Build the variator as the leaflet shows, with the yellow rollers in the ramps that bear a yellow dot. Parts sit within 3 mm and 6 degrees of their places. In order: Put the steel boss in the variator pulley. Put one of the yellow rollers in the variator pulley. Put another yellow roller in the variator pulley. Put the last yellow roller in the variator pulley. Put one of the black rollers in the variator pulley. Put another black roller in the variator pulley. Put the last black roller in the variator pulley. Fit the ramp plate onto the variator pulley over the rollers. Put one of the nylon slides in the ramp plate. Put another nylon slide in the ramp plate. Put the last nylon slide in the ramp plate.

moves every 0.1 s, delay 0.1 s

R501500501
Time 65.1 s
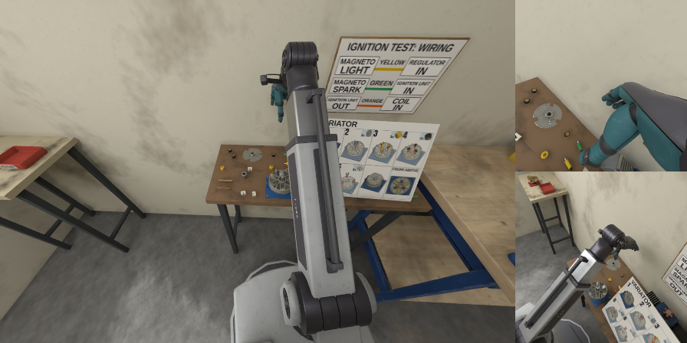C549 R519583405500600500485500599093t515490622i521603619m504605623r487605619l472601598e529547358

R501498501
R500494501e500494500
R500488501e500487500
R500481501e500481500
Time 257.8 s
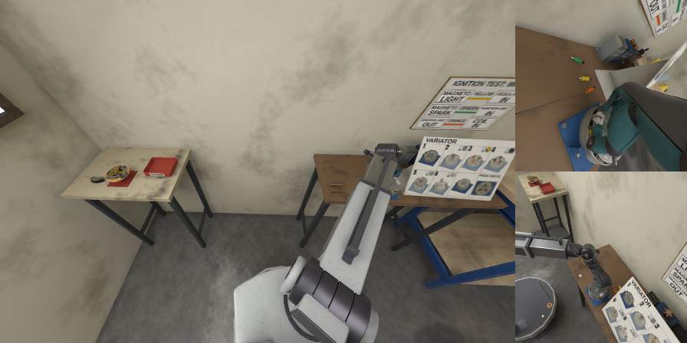C548 R661671391504598479590505544013t518526604i517571605m507536586r491531578l481532570e620619367

R470487485500504499500
R457496479500506499500
R451505476500507498500l500500501
R451513476500507498500
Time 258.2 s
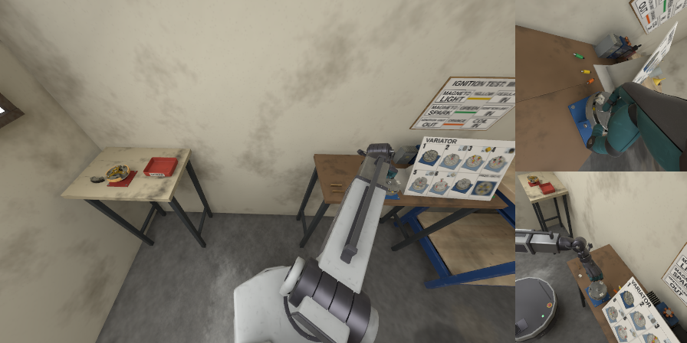C548 R648668384505598480593503538012t518526604i517570606m507536586r491531578l482532570e609617361

R455520478500507499500
R460525481500507499500
R472526487500505500500
R485523494500503500500
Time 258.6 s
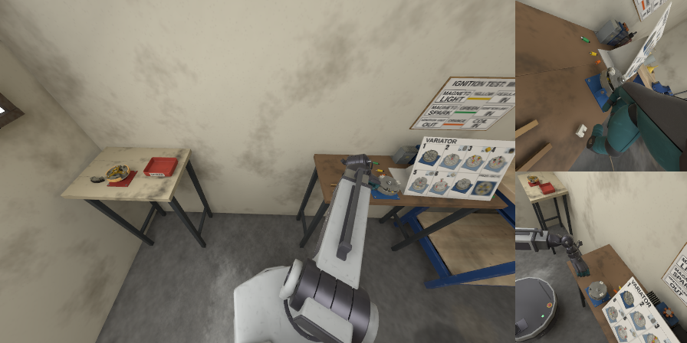C548 R629678374506598480596500528012t518526604i517570606m507536586r491531578l482532570e588626351

R495514498
hold
R500500501
hold
hold
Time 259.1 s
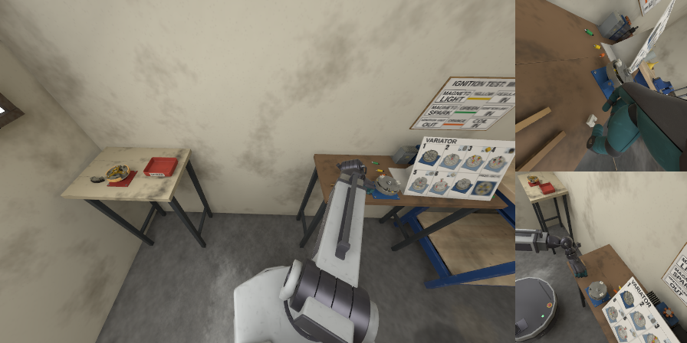C548 R628681373505598480596500527012t518526604i517570606m507536586r491531578l482532570e587629351

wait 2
R500509501
R500517500499500500500
R500516500
R500511501
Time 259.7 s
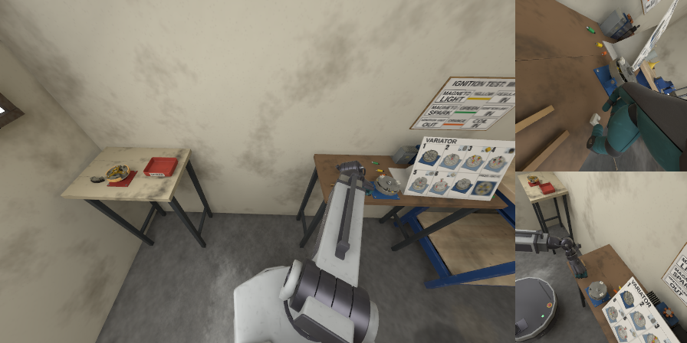C548 R628685373505598479596501527012t518526604i517570606m507536586r491531578l482532570e588632351

hold
hold
hold
Rt500503500i501496500
Rt500505500i501495499
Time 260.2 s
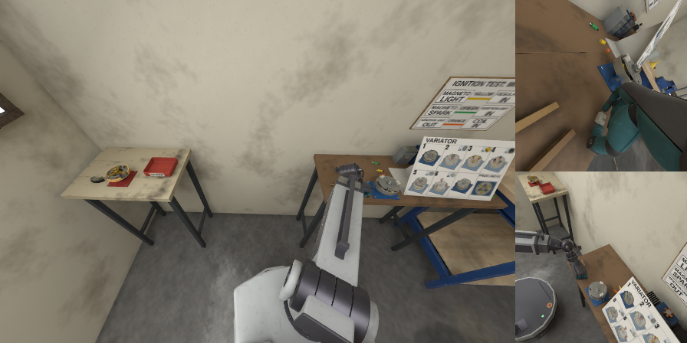C548 R628688373505598479596501527012t518526604i517570606m507536586r491531578l482532570e588634351

Ri501495499
Ri501495499
hold
Rt500501500i500497500
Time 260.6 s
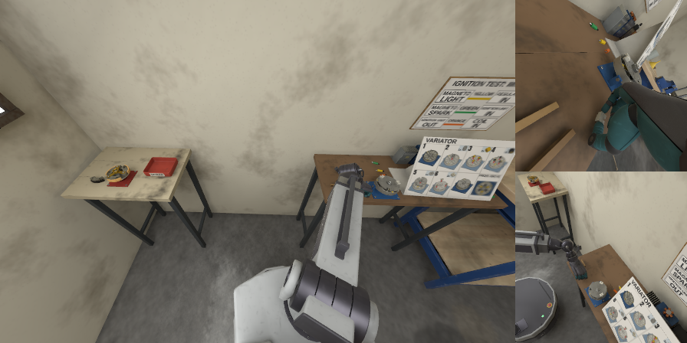C548 R628688373505598479596501527005t518530604i518565605m507536586r491531578l482532570e588634351

Rt500502500
Rt500498500
Rt500501498i500497498m500499498r500499497l501500498
Rm500498496r500499496l501499496
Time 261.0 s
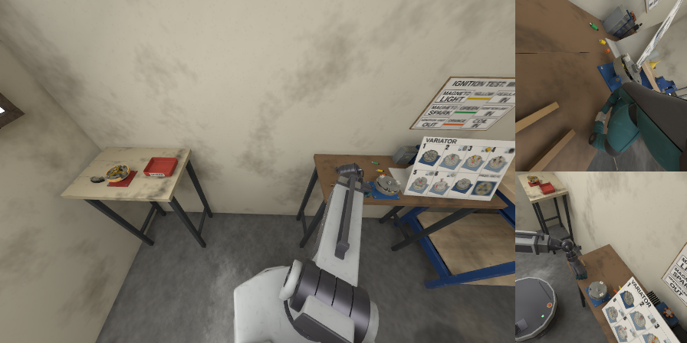C548 R628688373505598479596501527004t518530604i518562605m507536586r491531578l482532570e588634351

Rt500503498i501496498m500498496r500499496l502499496
Rt500503500m500498496r500499496l501499496
Rm500498496r500499496l501500496
Rm500499496r500499496l501500497
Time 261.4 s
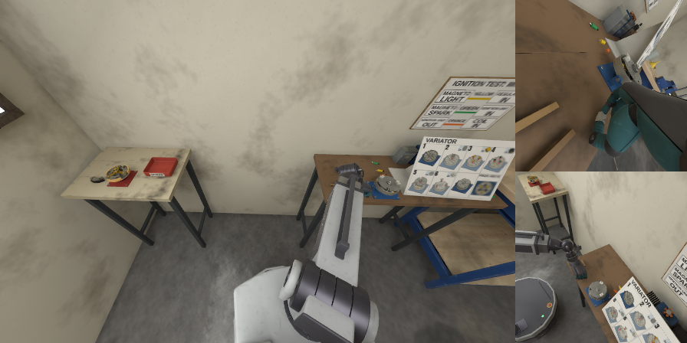C548 R628688373505598479596501527001t518532604i519562604m507533581r492530573l483531565e588634351

Rm500499496r500499496l501500497
R500494501500501500500
R502481501500502500500m500500497r500500497
R511469501499508501500
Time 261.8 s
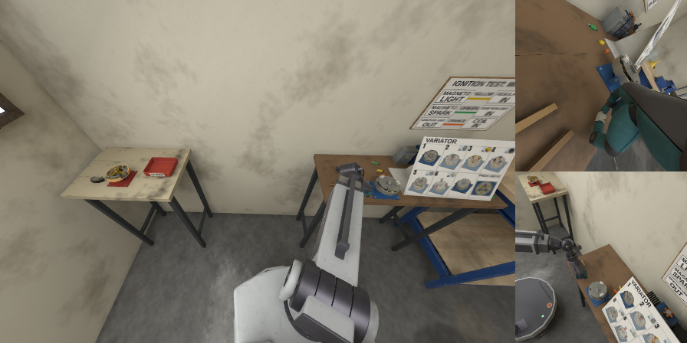C548 R628686373505598479597501526000t518532604i519562604m507532577r492529570l483531562e588633352

R525461502499518502500
R538464502498527503500
R548474502497533504500t500501499r500500498
R552485502497535504500i500497499m500500501l500500501
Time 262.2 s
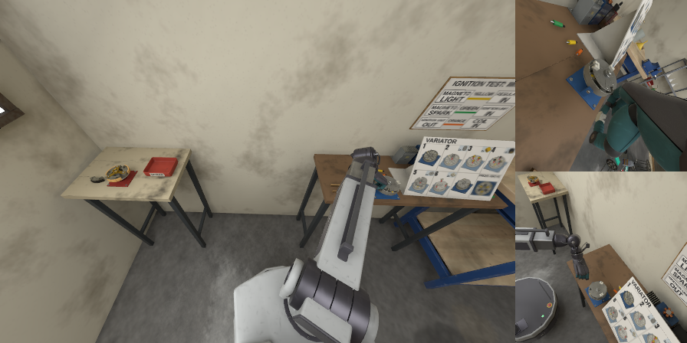C548 R643670373492597478599505489000t518532604i519562604m507533576r492529570l483531561e605619364

R551494502497535503500r500500499
R542501502497531503500l500500502
R528505502498523502500t500500499m500501501
R514505501499514501500
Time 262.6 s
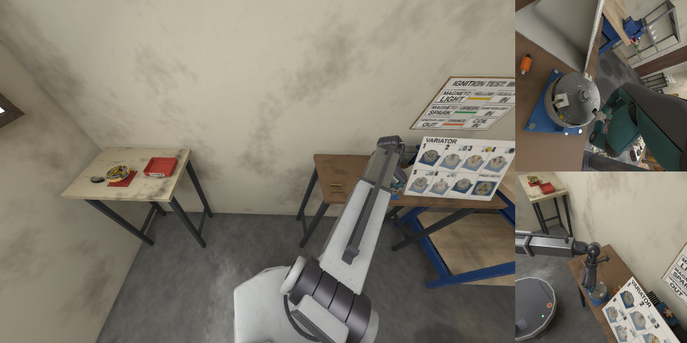C548 R660669374478596481585509447000t518532604i518562605m507533577r492529569l483531562e629617376

R505502500499506500500
Rt500501499i501496498
R499500501t500502499m500500499
Rr500500498l501500500
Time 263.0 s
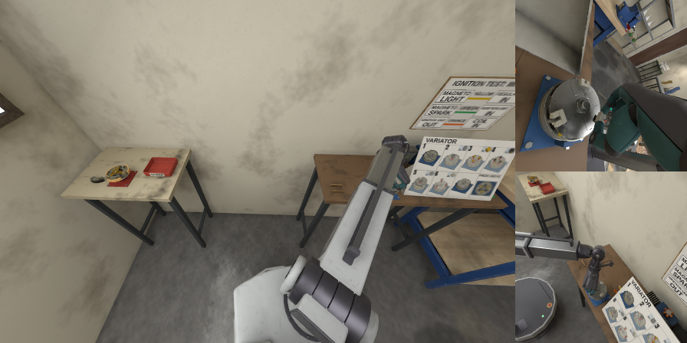C548 R661670374477596482582509443001t518532604i519562604m507534577r492529570l483531562e632618377

hold
hold
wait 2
Rt499501499i500497499
Rr499500499
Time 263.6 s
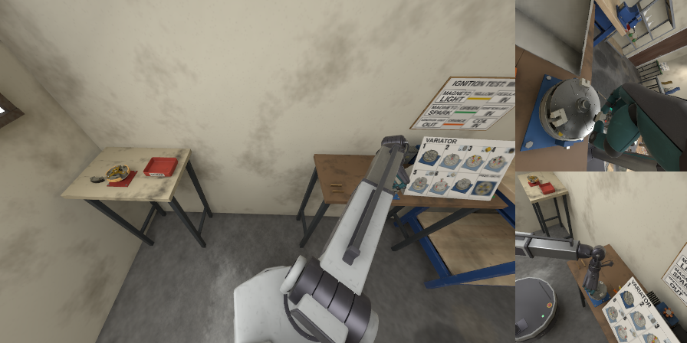C548 R661670374477596482582509443001t518532604i519562604m507534576r492529569l483530561e631618377

Rm500500501r499500500l500501501
Rl500501502
R499500501498500497500
R498499500494499491500t500500499m500500501l501500502
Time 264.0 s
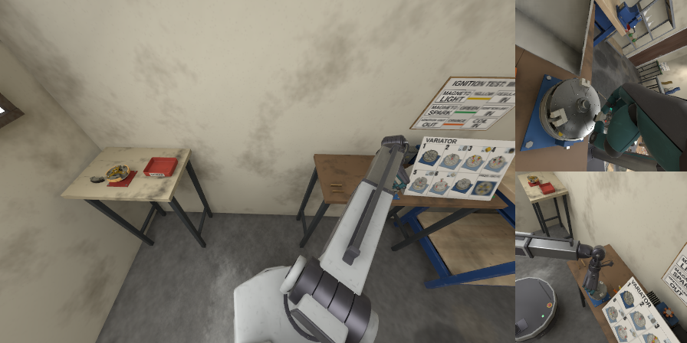C548 R661670374479596481582507443001t517532604i518562605m507533577r492529570l482531562e631619378

R498500500493499489500
R499502500
R500504501t500502499
R500503500i501496498m500500499r500500498l501500500
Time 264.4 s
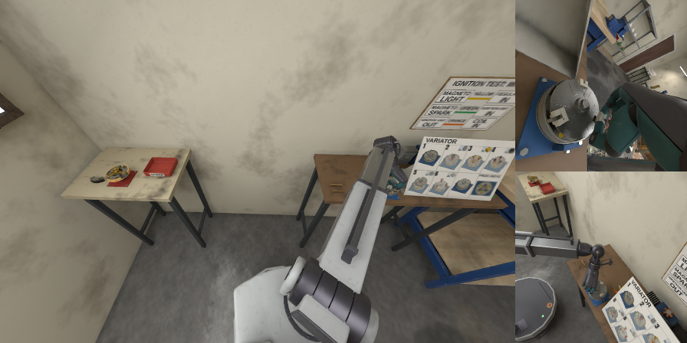C549 R661670374488596475582495443001t517531604i518562605m507533578r492529570l482531563e626621379

R500502500
Rr500500497l501500499
R500501500t500501499i501497498
R499501499r500500499l501500501
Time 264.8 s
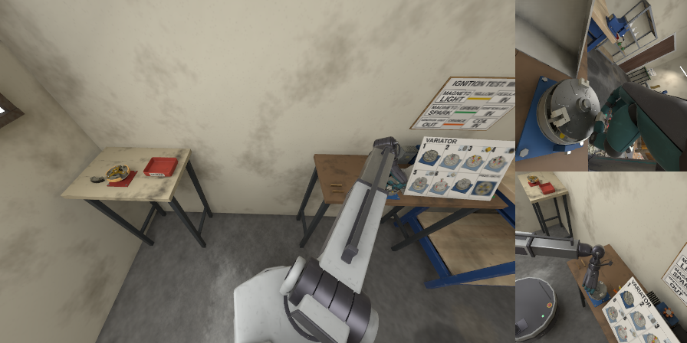C548 R661671373488596475582495443001t518532604i519562605m507533577r492529569l483531561e627622379

Rt500500499m500500501
R499501500i500497499r500500501l501501502
Rt500501499
R499501501501500501500t500502499r500500499
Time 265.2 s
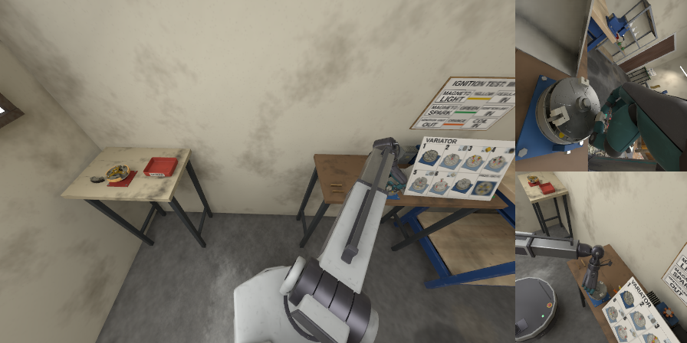C548 R661672373488596475582495443001t518531604i519562604m507533577r492529570l483531562e626623379

R499500502502500501500i500497498m500500499r500500497l501500500
R499500502502500501500
R499501501504500502500
R500501500506500503500
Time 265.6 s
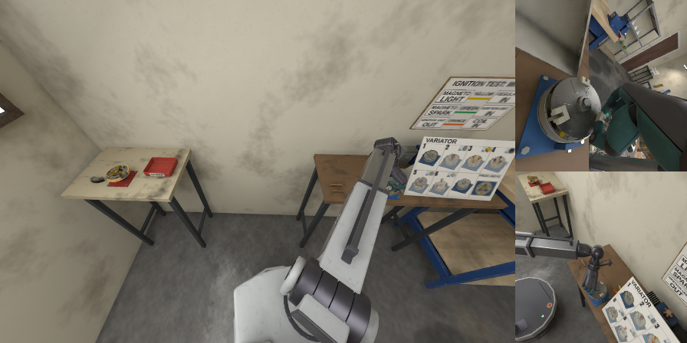C548 R661672373486597478582498443000t518532604i518562604m507533577r492529569l483531562e627622378

R500501500506500503500
hold
R500500501
hold
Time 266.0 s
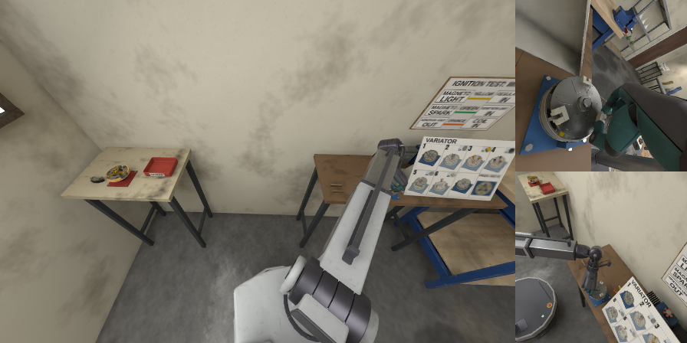C548 R661672373483597484582505444000t518532604i518562604m507533577r492529569l483531562e628621375

hold
Ri501498499r500500499l501500500
Rt499500500i500501500r500500501l500500501
Rt500499500r499500500l500500501
Rr500500499l500500501
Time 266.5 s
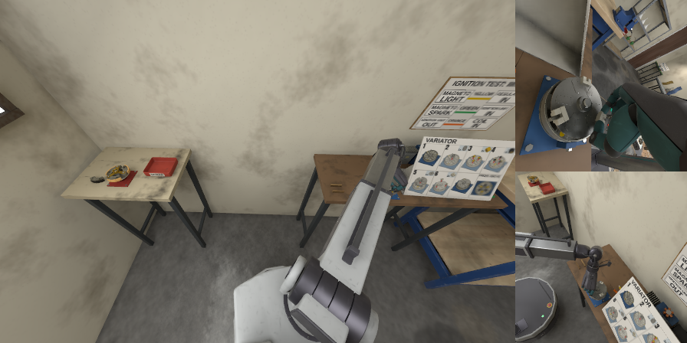C548 R661672373483597484582505444001t517532604i519563605m507533577r492529570l483531562e628621375

Rt501498500i500501500r500500499l501500500
Rt500498500
Rt500494500i499505500m500500501r500501500l501500500
Ri499506501m500501505r500501503l500500502
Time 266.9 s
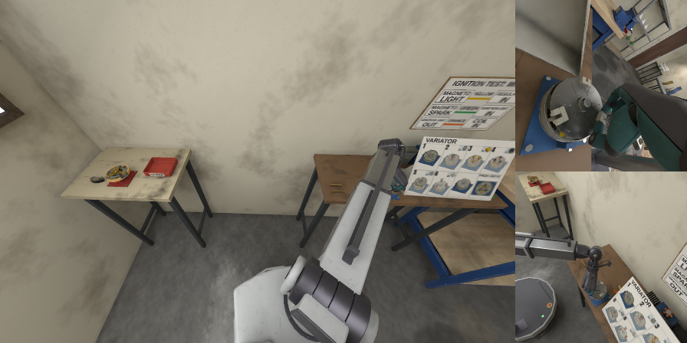C548 R661672374483597484582505444004t518530604i518564605m507533577r492529570l483531562e628621375

Rm500501503l499501505
Rm500501503r499501503
Rm499502506r499501503l500501504
Rr499501503
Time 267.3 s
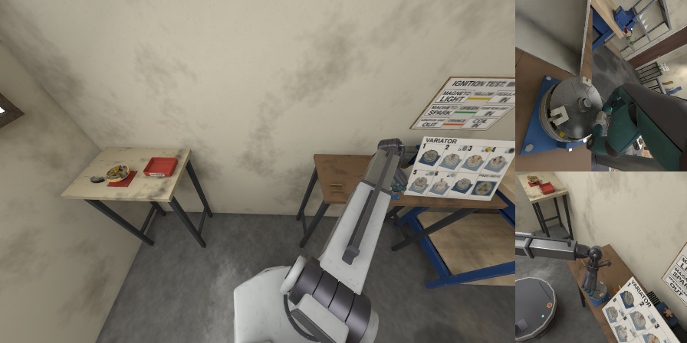C548 R661672373483597484582505444012t518525604i517570605m507534580r492531573l482531566e628621375

Rl500501502
Rm500501502r500500502l500501502
Rl500501502
R500500500502499498500r500500502
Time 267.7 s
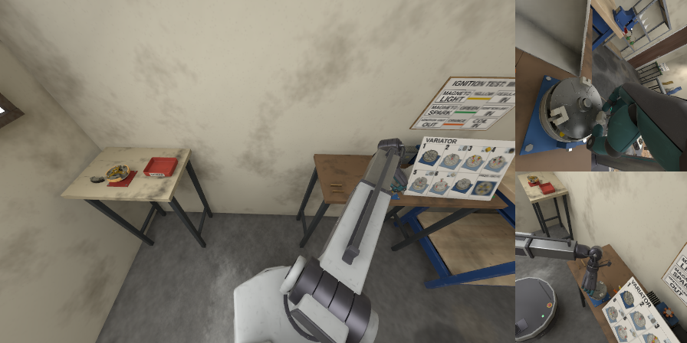C548 R661672373483597484582505444013t518525604i517570605m506536586r491531577l482532568e628621375

R500500500507498494500l500500502
R499500499510498490500m500500501
R499501498511498489500
R499501499509498491500
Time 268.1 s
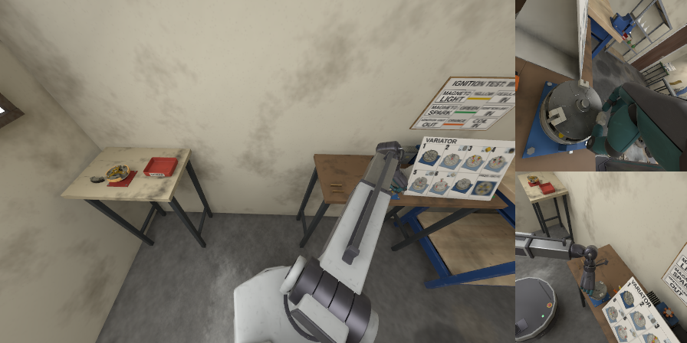C548 R661672373494600494584502446013t518525604i517570606m506536587r491532578l481532570e624621370

hold
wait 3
Rt500502500i500498499
Rt500505500i501495499
hold
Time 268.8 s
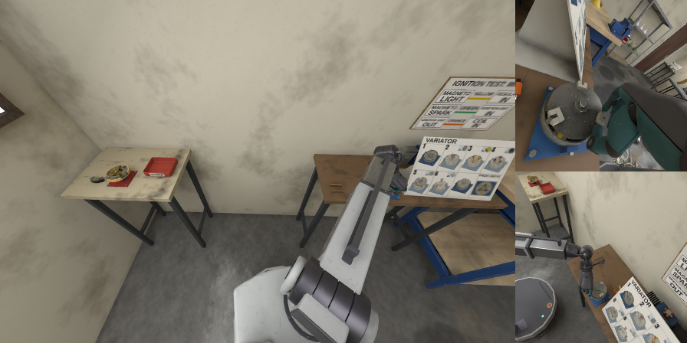C548 R661673373499600500585501447012t518526604i517570605m506536587r491532578l481532570e620622366

Ri501495500
Rt500502500i500496500
hold
Rt500502500
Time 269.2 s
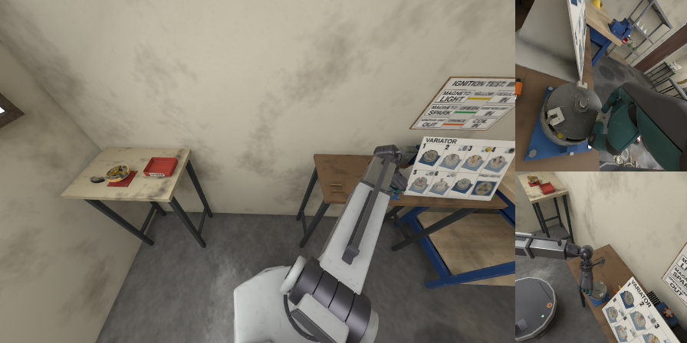C548 R661673373499600500585501447004t518530604i518564605m506536587r491532578l481532570e620622366

Rt500499499i500499499
Rt500501499i501496498m500499497r500499497l501500498
Rm500498496r500499496l502499496
Rt500503500m500498496r500499496
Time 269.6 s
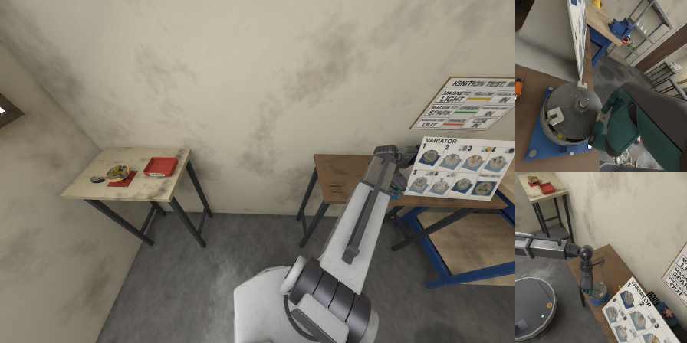C548 R661673373499600500585501447003t518530603i519562604m506536586r491531577l482532569e620622366

Rt500503499i500497499m500498496r500499496l501499496
Rm500498496r500499496l501499496
Rm500499496r500499496l501500497
Rm500499496r500499496l501500498
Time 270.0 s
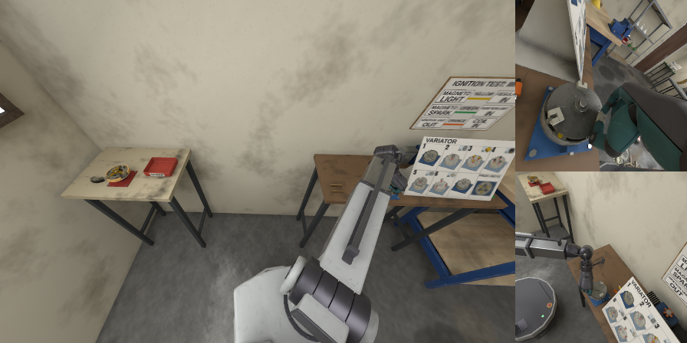C548 R661672373499600500585501447000t518532604i518562604m506533581r492530573l483531564e620621366

hold
Rm500500497r500500496l500500499
R500500500
hold
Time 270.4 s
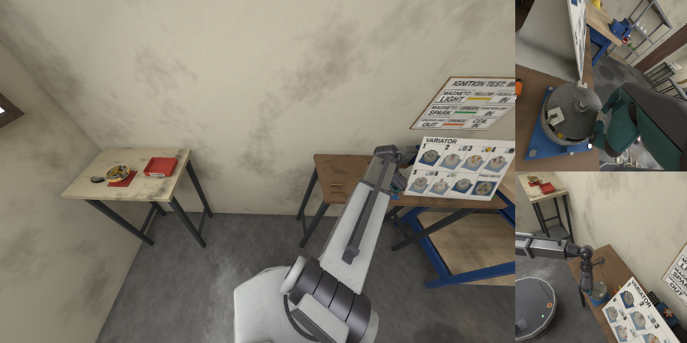C548 R661672373499600500585501447000t518532604i518562604m507533577r492529570l483531561e620621366

hold
R501498500
R501495500
R500491500
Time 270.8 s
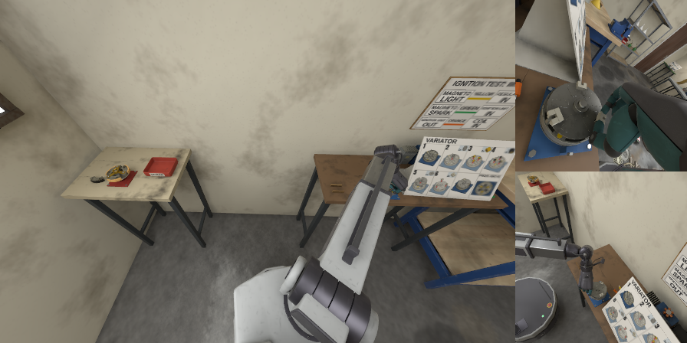C548 R662672373499600500585501447000t518532604i518562605m507533576r492530569l483531561e620621366

R500489500
R500493501
hold
R499500501
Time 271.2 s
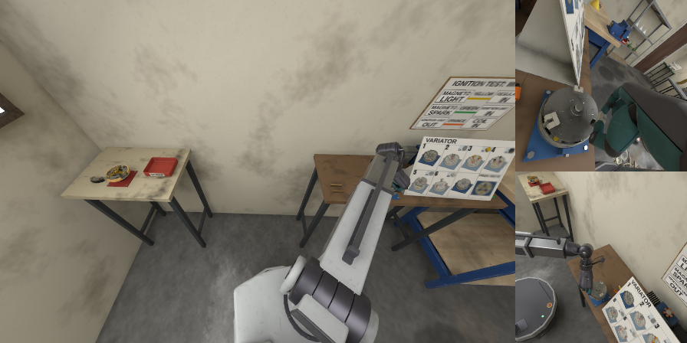C548 R662669373499600500585501447000t518532604i518562605m507533576r492530569l483531561e621618365

hold
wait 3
R489494503501499500500
R477492504502499499500
R462505506504498499500
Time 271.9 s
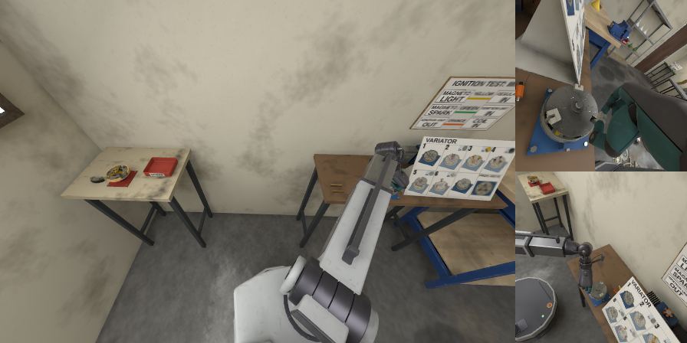C548 R658667374499600501585501448000t518532604i518562605m507533576r492530569l483531561e619617365

R451522508505498499500
R446533508505498499500
R449537508505498499500
R459535507505498499500
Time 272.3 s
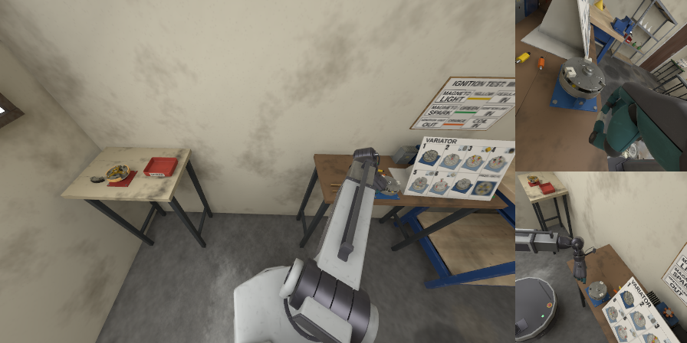C548 R638677377502600508587502451000t518532604i518562605m507533576r492530569l483531561e601624362

R471529505504498499500
R485519503503499500500
R495510502
hold
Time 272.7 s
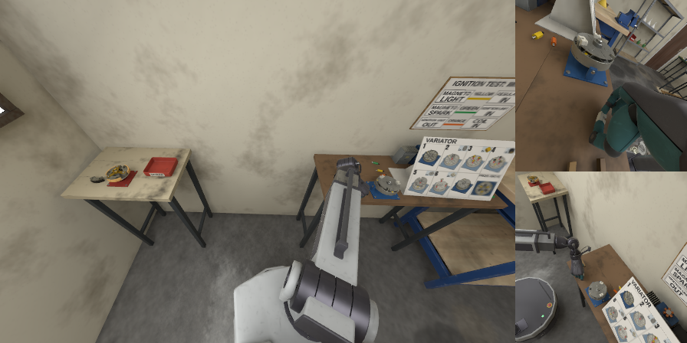C548 R628688378503599513588504452000t518532604i518562605m507533576r492530569l483531561e589634360

hold
hold
Ri500498499r500500499
Rt499500500i500500499r500500501
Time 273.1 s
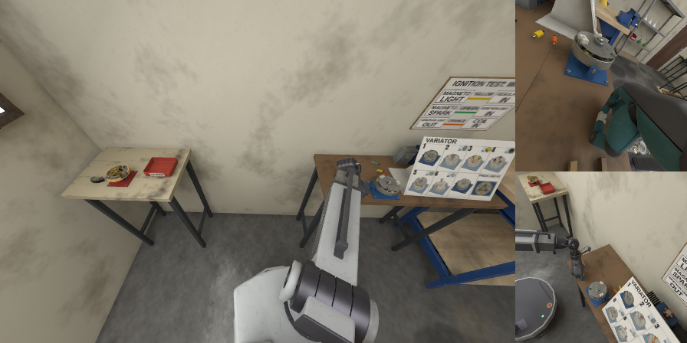C548 R628688378503599514588504452000t518532604i518562604m507533576r492530569l483531561e589634360

Rt500499500i500501500r499500500
Rr500500499
Rt500498500i500501501r500500499
Rt500498500i500501500
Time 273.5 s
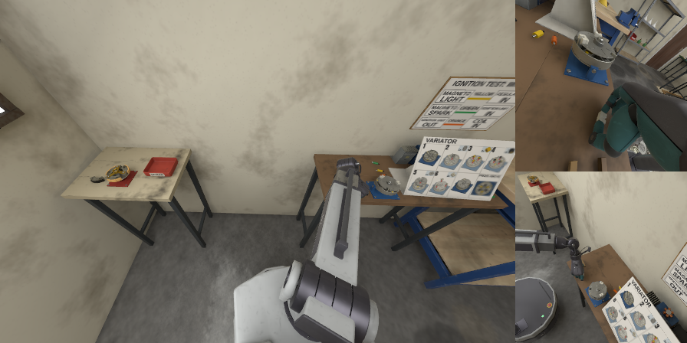C548 R628688378503599514588504452002t518531604i518563604m507533576r492530569l483531561e589634360

Rt499494501i499506501m500500501r500500501
Rm500501504r500501503l500500502
Rt499497500m500502507l500501505
Rm500502507r500501503
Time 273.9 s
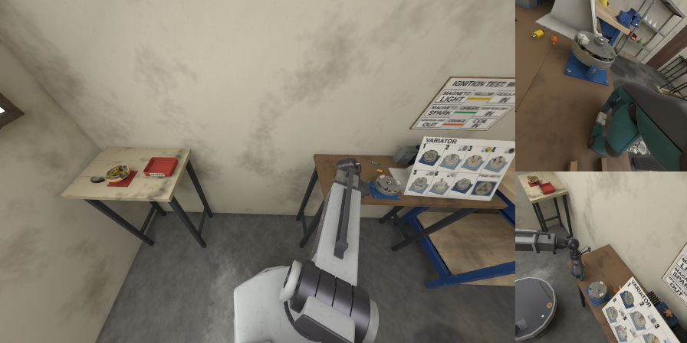C548 R628688378503599514588504452011t517525604i517569605m507534580r492530572l483531563e589634360

Ri500501500m500502506r499501503l500501505
Rr499501503l500501504
Rm500501503r499501503
Rr500500502l500501502
Rl500501502
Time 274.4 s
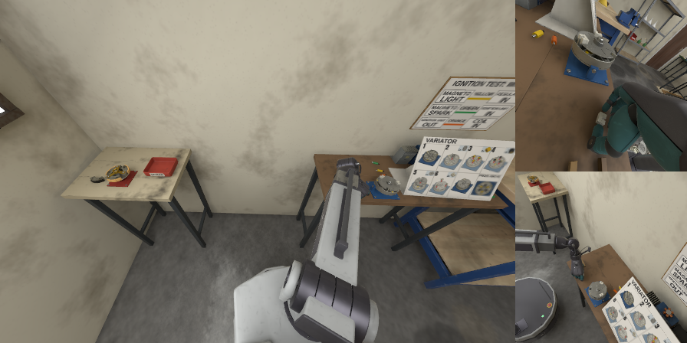C548 R628688378503599514588504452012t517526604i517570606m507536586r491532577l482532568e589634360

R499493500499499500500r500500501
R499479500498499500500
R498477499494497501500l500500501
R497490498489494502500
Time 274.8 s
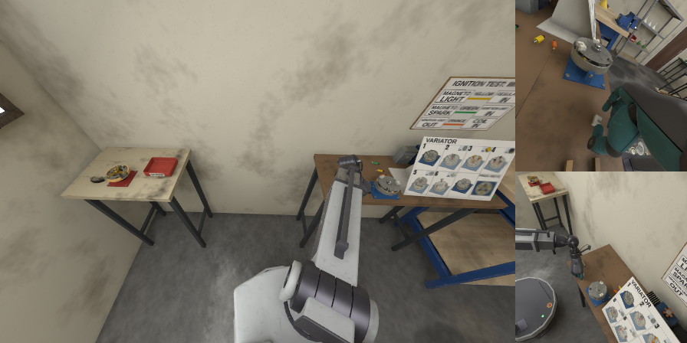C548 R628683378502599511589503454012t517526604i517570606m507536586r491532578l482533569e589631360

R498499498489494502500
Rl501500501
R499500500498499501500
hold
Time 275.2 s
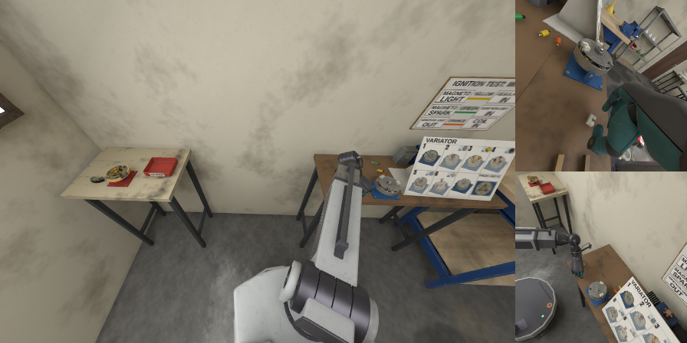C548 R627682376500600500591500459012t517526604i517570606m507536586r491532578l482532570e589629363

Rl500500501
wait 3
R501509503500500499500
R503518505501500499500
R502517505
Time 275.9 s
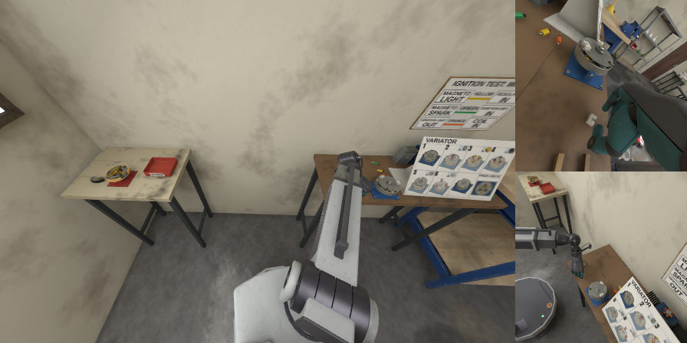C548 R627683377500600499591500459012t517526604i517570606m507536586r491532579l482532570e589630363

R501511504
hold
R500501501
hold
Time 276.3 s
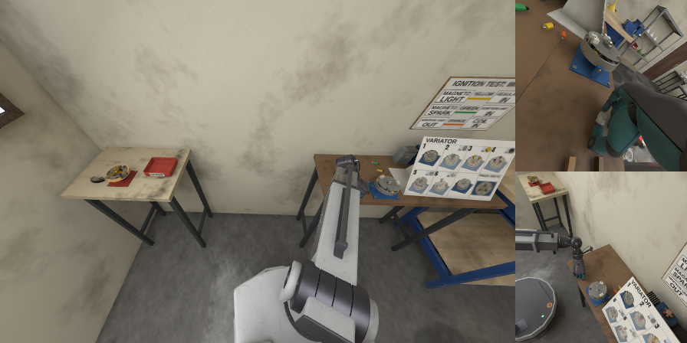C548 R628688378500600500591500459012t517526604i517570606m507536586r491532579l482532570e589634364

hold
Rt500504500i500496499
Rt501505500i501495499
Ri501495499
Ri500495500
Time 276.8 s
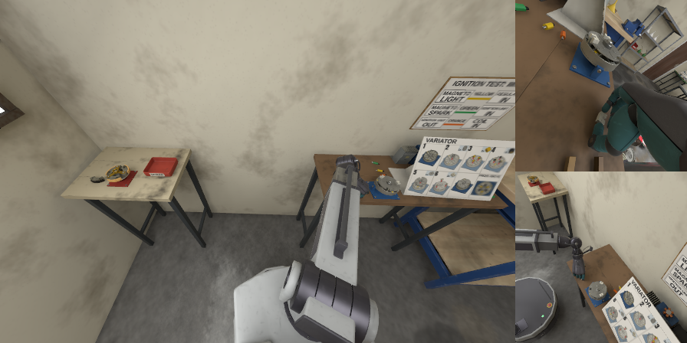C548 R628688378500600500591500459006t518530604i518566605m507536586r491532579l482532570e589634364

Ri500496500
Rt500501500
Ri500499500
Rt500501499i501497499m500500499r500499498l501500499
Ri501497498m500499496r500499496l501499497
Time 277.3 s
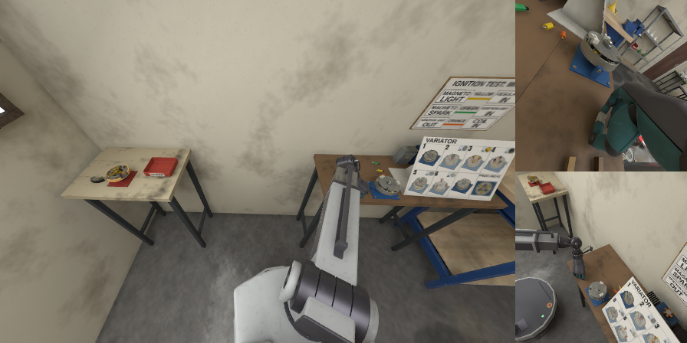C548 R628688378500600500591500459003t518531604i518563605m507536586r491532579l482532570e589634364

Rt500503499i501495498m500498496l502499496
Rm500498496r500499496l502499496
Rm500498496r500499496l502499496
Rm500499496r500499496l501500497
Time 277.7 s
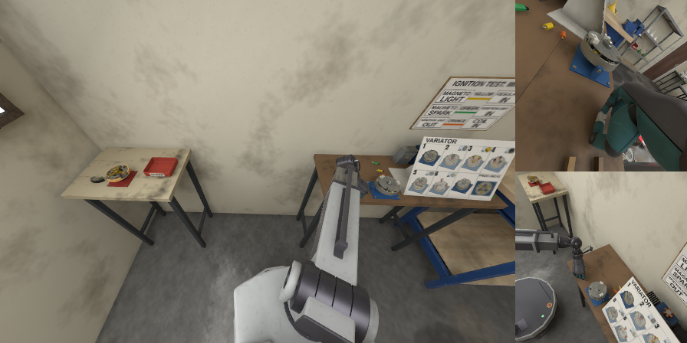C548 R628688378500600500591500459001t518532604i519561605m507534582r491531575l483531566e589634364

Rm500499496r500499496
Rt500501499i500497499m500500497r500499496l500501499
R501494501t500500499i500498499m500500499r500500497l500501500
R502483501m500501502r500500499l500501502
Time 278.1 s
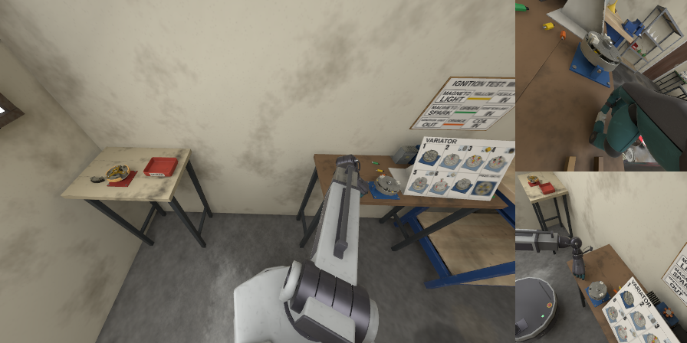C548 R628688378500600500591500459000t518532604i518562605m507533578r491530571l483531562e590634364

R509471500500502501500m500501503r500500501l500500504
R520463498499504502500t500501499m500501503
R533464496499505503500t500502499i501496498m500500501r500500499l501500502
R544473495499506504500m500500498r500500497l501500499
